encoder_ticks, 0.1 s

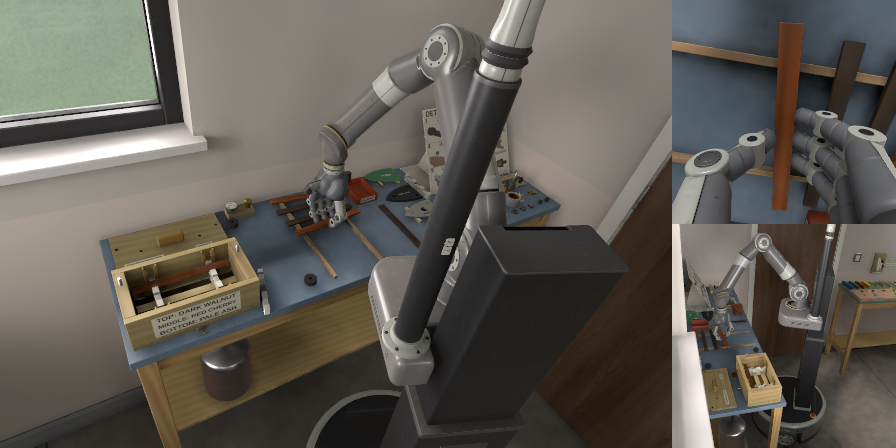R joints -7 37 23 111 -34 44 4, 506 216 42, -3 -2 -100, 88 48 -3, 18, tips 0 -21 176, 30 20 178, 0 19 178, -30 20 178. Torso joints 820. Base. Camera -500 416 866, 75 -17 -63, -13 -99 11
1969,2467,2308,3315,1664,2553,2088,18,0,-21,176,30,20,178,0,19,178,-30,20,178,820,0,0,2048

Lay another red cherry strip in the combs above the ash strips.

1978,2441,2319,3315,1672,2583,2066,3,0,-14,173,30,16,176,0,14,176,-30,16,177,820,0,0,2048
